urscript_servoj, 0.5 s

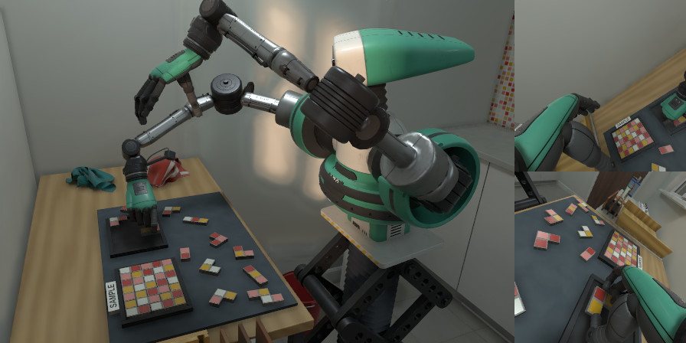R joints -66 132 47 73 152 -64 -89, 525 -261 43, -7 -1 -100, 2 100 -1, 28, tips 17 18 107, 16 76 108, 6 45 63, -10 43 56, -22 41 51. L joints 131 5 -83 72 -94 96 -113, 489 -87 407, 0 0 -100, -100 0 0, 96, tips 15 12 123, 21 -106 124, 4 -106 125, -13 -107 122, -28 -104 102. Torso joints 255. Base. Camera 652 770 648, -36 -85 -39, -92 38 2
servoj([-1.1471, 2.3102, 0.8165, 1.2753, 2.6593, -1.1158, -1.5525]) # right
rq_move(182) # right
set_thumb([0.017, 0.018, 0.107]) # right
set_index([0.016, 0.076, 0.108]) # right
set_middle([0.006, 0.045, 0.063]) # right
set_ring([-0.010, 0.043, 0.056]) # right
set_little([-0.022, 0.041, 0.051]) # right
servoj([2.2931, 0.0870, -1.4502, 1.2651, -1.6392, 1.6744, -1.9682]) # left
rq_move(0) # left
set_thumb([0.015, 0.012, 0.123]) # left
set_index([0.021, -0.106, 0.124]) # left
set_middle([0.004, -0.106, 0.125]) # left
set_ring([-0.013, -0.107, 0.122]) # left
set_little([-0.028, -0.104, 0.102]) # left
set_torso([0.255])
set_base([0.000, 0.000, 0.0000])

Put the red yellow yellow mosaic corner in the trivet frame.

servoj([-1.1700, 2.3382, 0.7971, 1.2509, 2.6879, -1.1155, -1.6014]) # right
rq_move(222) # right
set_thumb([0.017, 0.028, 0.104]) # right
set_index([0.018, 0.064, 0.104]) # right
servoj([2.2850, 0.0909, -1.4541, 1.2746, -1.6413, 1.6692, -1.9627]) # left
set_torso([0.259])
set_base([0.000, 0.000, -0.0001])
